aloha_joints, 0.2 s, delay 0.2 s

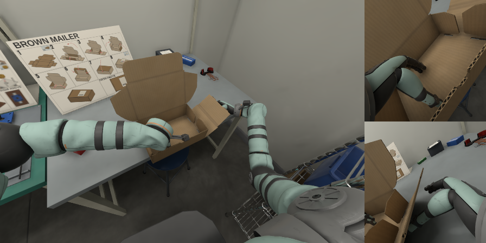R joints 25 26 34 80 116 -100 46, 530 -355 843, 4 97 -26, 99 -8 -13, 81, tips 12 -11 102, 18 86 105, 4 90 105. L joints 93 20 -86 100 69 -87 130, 456 -118 819, -7 -16 -98, -99 14 5, 78, tips 13 6 104, 18 -84 105, 3 -85 105. Torso joints 184. Base. Head -22 40. Camera 174 -34 1296, 57 -29 -77, -37 -93 7
[1.626, 0.357, -1.509, 1.745, 1.201, -1.518, 2.275, 0.96, 0.013, 0.006, 0.104, 0.018, -0.084, 0.105, 0.003, -0.085, 0.105, 0.441, 0.459, 0.592, 1.400, 2.020, -1.741, 0.800, 1.00, 0.012, -0.011, 0.102, 0.018, 0.086, 0.105, 0.004, 0.090, 0.105, 0.184, 0.000, 0.000, 0.000, -0.384, 0.697]

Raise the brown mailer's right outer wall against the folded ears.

[1.622, 0.358, -1.507, 1.739, 1.217, -1.506, 2.261, 0.94, 0.013, 0.005, 0.104, 0.018, -0.083, 0.105, 0.003, -0.081, 0.106, 0.637, 0.490, 0.463, 1.173, 2.153, -1.940, 0.753, 1.00, 0.015, -0.009, 0.102, 0.018, 0.088, 0.104, 0.004, 0.087, 0.105, 0.182, 0.000, 0.000, 0.000, -0.385, 0.697]
